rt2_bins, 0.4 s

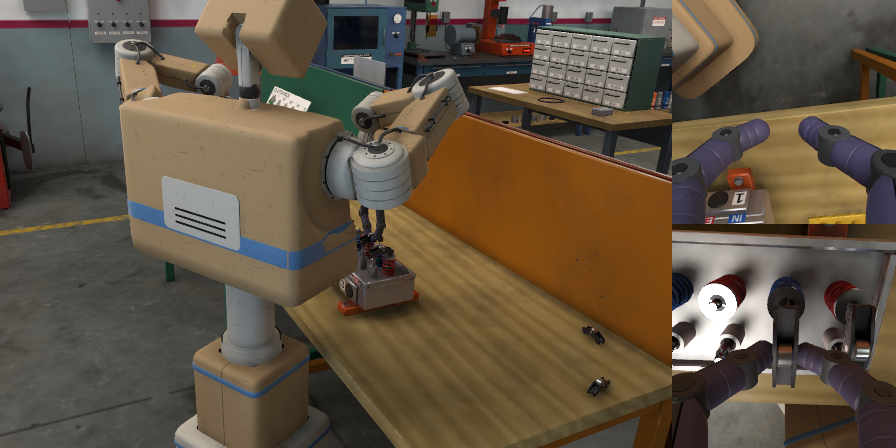R 375 -56 171, 0 0 -100, -49 -87 0, 10, tips 0 -13 146, 0 14 146. L 285 352 201, 0 0 -100, 56 83 0, 18, tips 0 18 146, 0 -17 146. Base. Camera -831 -773 750, 77 52 -37, 57 -82 3

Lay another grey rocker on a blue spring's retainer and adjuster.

0 128 127 126 128 128 128 255 128 128 128 128 128 128 128 128 128 128 128 128 218 128 128 128 128 128 128 128 128 128
